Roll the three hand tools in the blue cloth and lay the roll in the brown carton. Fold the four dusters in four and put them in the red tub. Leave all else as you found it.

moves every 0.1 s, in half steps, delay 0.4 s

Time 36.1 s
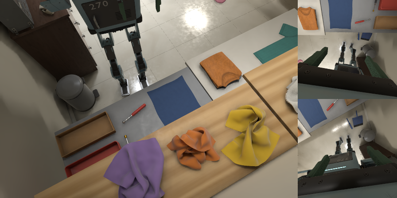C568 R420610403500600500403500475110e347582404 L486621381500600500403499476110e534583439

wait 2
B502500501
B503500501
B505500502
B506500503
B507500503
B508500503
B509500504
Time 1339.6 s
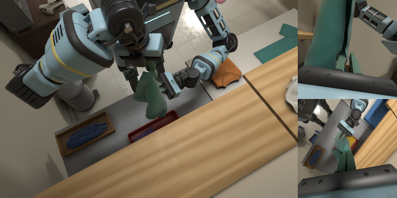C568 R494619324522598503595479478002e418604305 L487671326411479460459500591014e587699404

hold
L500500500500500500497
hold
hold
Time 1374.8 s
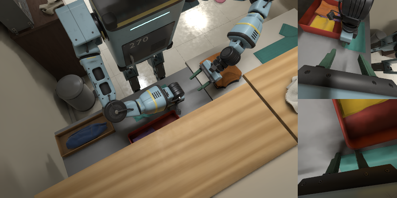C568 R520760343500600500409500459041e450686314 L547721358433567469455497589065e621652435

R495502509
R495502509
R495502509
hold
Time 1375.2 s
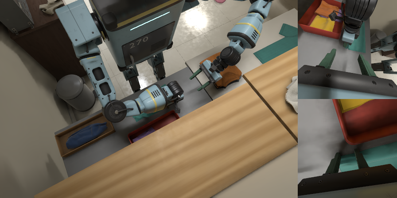C568 R519760345500600500409500459041e450687315 L547721358433567469455497589065e621652435

hold
R496498507
R491494516498500499500
R487496528
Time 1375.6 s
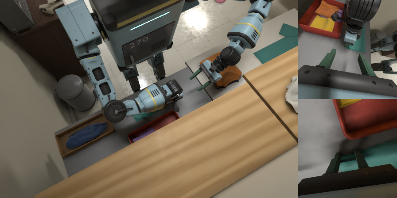C568 R518760347500600500409500459041e450687315 L547721358433567469455497589065e621652435

R482498537
R481500541500498500500
R478500544500496500500
R477502546e499508507
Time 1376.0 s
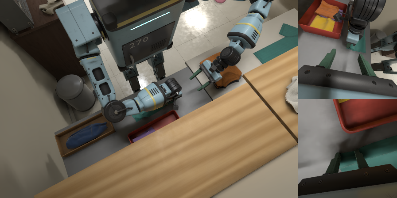C568 R516760350500600500409500459041e449688315 L547721358433567469455497589065e621652435

R478502544502498501500
R478500542502496501500
R479500540
R482500537500498500500
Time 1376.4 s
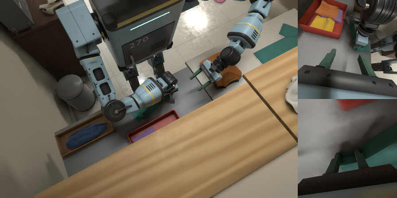C568 R512760359500600500409500458041e448691317 L547721358433567469455497589065e621652435

R484502531
R487500525500496500500
R490500521
R495500512
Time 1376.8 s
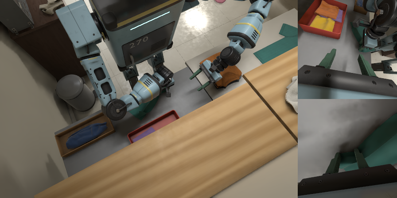C568 R507760368500600500410500456041e448693319 L547721358433567469455497589065e621652435

hold
hold
hold
hold
